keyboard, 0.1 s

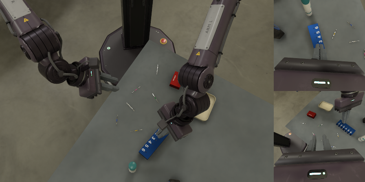R -60 766 343, 70 71 10, 15 -1 -99, 20. L 95 878 212, -37 91 -20, -48 0 88, 1. Camera 933, 2 92 39, 100 -2 0

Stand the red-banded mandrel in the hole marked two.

L> f1 x1
